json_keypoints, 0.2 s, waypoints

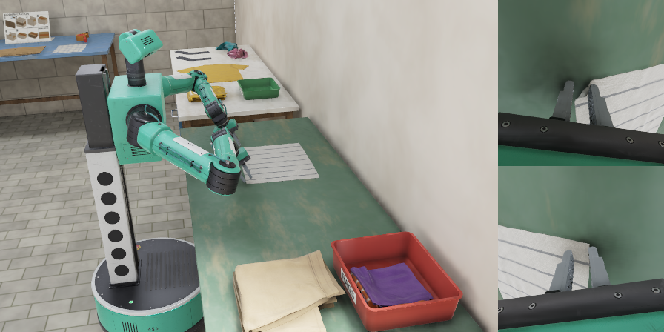R 463 -172 28, 44 0 -90, -88 -16 -44, 21. L 465 185 22, 45 -6 -89, 87 -17 45, 21. Base. Camera 222 -1931 968, 13 89 -45, 99 -16 -3
{"right": {"points": [409.6, -172.9, 135.5, 481.0, -169.1, 37.0, 444.8, -175.7, 19.0]}, "left": {"points": [411.3, 192.1, 128.8, 483.2, 181.4, 31.2, 447.6, 188.3, 12.7]}, "base": [0.0, 0.0, 0.000]}

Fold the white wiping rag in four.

{"right": {"points": [407.0, -173.3, 140.0, 470.4, -170.1, 36.2, 432.8, -175.5, 21.1]}, "left": {"points": [406.5, 190.0, 134.4, 471.3, 181.3, 31.6, 432.8, 187.5, 15.5]}}
